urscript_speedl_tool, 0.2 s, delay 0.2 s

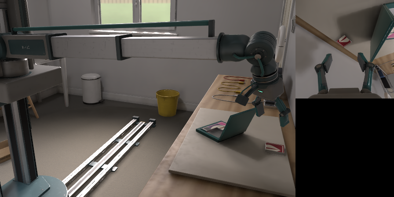R 369 313 750, 34 92 19, -47 -1 88, 73. Base. Camera 440, 0 32 95, 100 0 0

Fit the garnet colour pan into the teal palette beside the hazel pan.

speedl(in_tool([0.004, 0.032, 0.087, 0.20, -0.01, 0.49]), a=5)
rq_move(62)
set_base([0.000, 0.000, 0.00])
